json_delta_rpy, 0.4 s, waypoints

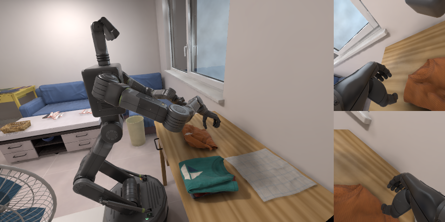R 590 -103 854, 5 0 -100, 100 5 5, 47, tips 15 16 124, 21 77 125, 4 78 125, -12 79 121, -27 81 109. L 476 106 875, 6 3 -100, -88 -47 -6, 49, tips 15 -15 124, 21 -78 125, 4 -80 125, -12 -79 122, -27 -81 110. Base. Camera 133 -915 1362, 19 90 -39, 97 -23 -7

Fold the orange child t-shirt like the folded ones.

{"right": {"position": {"x": 7.3, "y": 6.8, "z": -61.2}, "rotation": {"roll": -0.2, "pitch": 3.7, "yaw": -2.4}, "thumb": {"thumb_x": -0.1, "thumb_y": -0.1, "thumb_z": 0.0}, "index": {"index_x": 0.0, "index_y": -0.1, "index_z": 0.0}, "middle": {"middle_x": 0.0, "middle_y": 0.2, "middle_z": 0.0}, "ring": {"ring_x": 0.0, "ring_y": 0.3, "ring_z": 0.0}, "little": {"little_x": 0.0, "little_y": 0.2, "little_z": 0.0}}, "left": {"position": {"x": 9.3, "y": -2.6, "z": -83.6}, "rotation": {"roll": -3.2, "pitch": 6.4, "yaw": 16.4}, "grip": 0.48, "thumb": {"thumb_x": 0.0, "thumb_y": -1.3, "thumb_z": 0.1}, "index": {"index_x": 0.0, "index_y": -0.2, "index_z": 0.0}, "middle": {"middle_x": 0.0, "middle_y": 2.8, "middle_z": 0.0}, "ring": {"ring_x": 0.0, "ring_y": -0.1, "ring_z": 0.0}, "little": {"little_x": -0.5, "little_y": 0.4, "little_z": -0.3}}, "base": {"forward": 0.0, "left": -0.1, "turn_left": 0.0}}
